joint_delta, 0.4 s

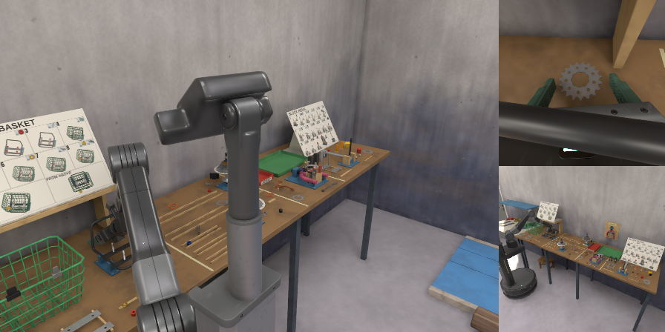R joints 25 59 66 84 29 76, 760 -209 23, 82 15 -55, 18 -98 0, 90. Torso joints 445. Base. Camera -477 346 812, 60 -70 -38, -76 -65 -1

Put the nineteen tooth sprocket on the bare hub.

R497506511606474418500
